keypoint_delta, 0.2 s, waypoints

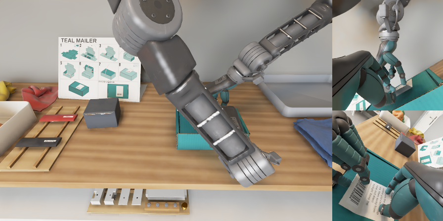R 163 383 564, 0 100 -1, -99 0 12, 14, tips 15 27 124, 15 67 125, 6 44 75, -10 40 66. L 168 367 487, -7 64 76, 6 77 -64, 12, tips 16 -28 124, 15 -66 125, 7 -43 74, -10 -40 66. Base. Camera 471, -1 55 83, 100 1 0

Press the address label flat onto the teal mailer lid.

R501511499511498499502500500t500500500i501508502m500500499r500500499 L499500496500504497499497503t500500500i500500500m500499499r500500500 B500500500
